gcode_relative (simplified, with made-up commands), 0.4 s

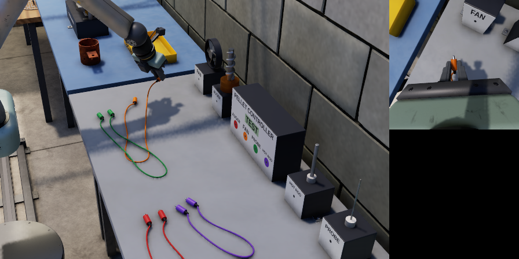R 638 12 91, 42 27 -87, 54 -84 0, 14. Base. Camera 188 -1514 925, 30 78 -56, 94 -35 1

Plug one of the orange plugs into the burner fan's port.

G91 G1 X50.4 Y8.2 Z-19.4 A0.0 B0.1 C-22.9 S0.0
